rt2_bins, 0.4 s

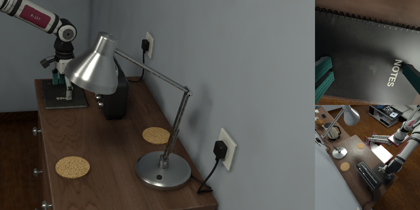R 483 -597 13, 0 0 -100, -99 -17 0, 120. Camera -944 -409 806, 81 -33 -49, -30 -94 13

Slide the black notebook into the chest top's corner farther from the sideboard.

0 119 128 146 123 127 123 0
